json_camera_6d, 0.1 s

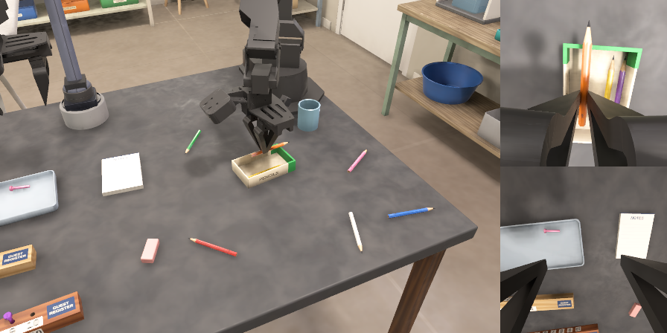R -373 -102 662, 4 75 66, 93 -26 24, 66. L 25 -36 786, 2 78 63, 50 54 -68, 6. Camera 513, -2 -77 -63
{"right": {"position": [-0.373, -0.102, 0.662], "rotation": [-0.354, -0.608, 0.711, 0.934, -0.264, 0.239], "gripper": 0.066}, "left": {"position": [0.025, -0.036, 0.786], "rotation": [0.867, -0.327, 0.376, 0.498, 0.536, -0.682], "gripper": 0.006}}

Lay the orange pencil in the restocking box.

{"right": {"position": [-0.373, -0.102, 0.662], "rotation": [-0.354, -0.609, 0.710, 0.935, -0.263, 0.240], "gripper": 0.066}, "left": {"position": [0.023, -0.034, 0.787], "rotation": [0.867, -0.329, 0.375, 0.499, 0.543, -0.675], "gripper": 0.000}}
